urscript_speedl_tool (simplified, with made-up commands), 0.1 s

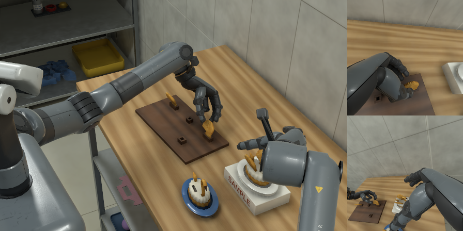R 200 718 829, -41 59 70, 90 11 43, 96, tips 17 -13 122, 29 106 124, 6 107 125, -18 107 121. L 106 960 1216, 9 70 -71, -77 -40 -49, 30, tips 17 -24 123, 26 -71 124, 6 -69 124, -13 -40 66. Base. Camera 1029, 0 62 79, 100 0 0

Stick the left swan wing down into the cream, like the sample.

right: speedl(in_tool([0.000, 0.000, 0.000, 0.00, 0.00, 0.00]), a=5)
right: rq_move(0)
right: set_thumb([0.000, 0.000, 0.000])
right: set_index([0.000, 0.000, 0.000])
right: set_middle([0.000, 0.000, 0.000])
right: set_ring([0.000, 0.000, 0.000])
left: speedl(in_tool([0.013, -0.001, 0.066, 0.00, 0.00, 0.00]), a=5)
left: rq_move(197)
left: set_thumb([0.000, -0.010, 0.000])
left: set_index([-0.001, 0.010, 0.000])
left: set_middle([0.000, 0.010, 0.000])
left: set_ring([0.000, 0.000, 0.000])
set_base([0.000, 0.000, 0.00])
